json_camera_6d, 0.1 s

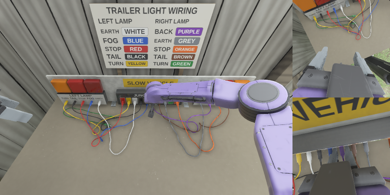R 39 29 748, 0 25 97, 100 1 0, 23. L -404 42 404, 21 41 89, 83 40 -38, 80. Base. Head 0 46. Camera 625, 0 -69 -72
{"right": {"position": [0.039, 0.029, 0.748], "rotation": [0.010, -0.969, 0.245, 1.000, 0.010, -0.003], "gripper": 0.023}, "left": {"position": [-0.404, 0.042, 0.404], "rotation": [0.511, -0.820, 0.257, 0.835, 0.402, -0.377], "gripper": 0.080}, "base": [0.000, 0.000, 0.000], "head": [0.008, 0.809]}

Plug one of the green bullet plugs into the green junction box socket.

{"right": {"position": [0.040, 0.026, 0.735], "rotation": [0.011, -0.970, 0.245, 1.000, 0.010, -0.002], "gripper": 0.023}, "left": {"position": [-0.409, 0.042, 0.420], "rotation": [0.494, -0.832, 0.253, 0.844, 0.389, -0.369], "gripper": 0.073}, "base": [0.000, 0.000, 0.000], "head": [0.008, 0.809]}
